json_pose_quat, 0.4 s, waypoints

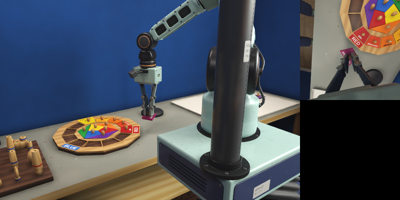R 482 -53 92, -1 0 -100, 87 49 0, 11. Base. Camera -356 468 448, 81 -51 -30, -54 -84 -2
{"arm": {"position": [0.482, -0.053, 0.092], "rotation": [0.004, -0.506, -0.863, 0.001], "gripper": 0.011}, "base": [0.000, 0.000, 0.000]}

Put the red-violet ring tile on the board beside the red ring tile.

{"arm": {"position": [0.476, 0.053, 0.080], "rotation": [0.002, -0.588, -0.809, 0.001], "gripper": 0.000}}
